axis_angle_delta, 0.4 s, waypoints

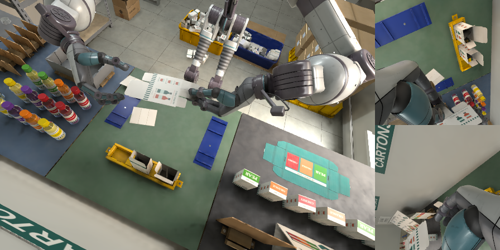R 813 -120 294, -22 98 0, 84 19 -51, 65, tips 22 15 153, 30 100 155, 6 101 154. L 752 93 298, 21 -98 0, 0 0 100, 0, tips 22 -48 153, 30 -63 155, 6 -65 155. Base. Camera 1068 157 711, -46 -9 -88, -41 91 12

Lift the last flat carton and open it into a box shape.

right position: -0.3 3.3 0.1; rotation: 0.62 -0.78 0.00 2.6; gripper: 7.0; thumb: 0.0 -0.3 0.0; index: 0.0 0.3 0.0; middle: 0.0 0.2 0.0
left position: 0.0 0.0 0.0; thumb: 0.1 -1.6 -0.6; index: -0.1 1.1 -0.4; middle: 0.0 0.5 -0.3
base: 0.0 0.0 0.0
